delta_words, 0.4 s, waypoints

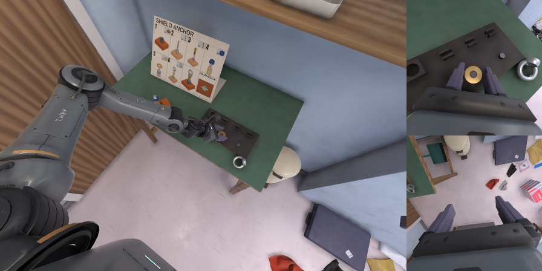R 524 437 -56, 0 100 2, 85 1 -53, 94. L 92 733 338, 69 70 19, 26 0 -97, 44. Base. Head 33 66. Camera 770, 0 91 41, 100 0 0

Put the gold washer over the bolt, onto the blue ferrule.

L right 0 close 9 B500500500
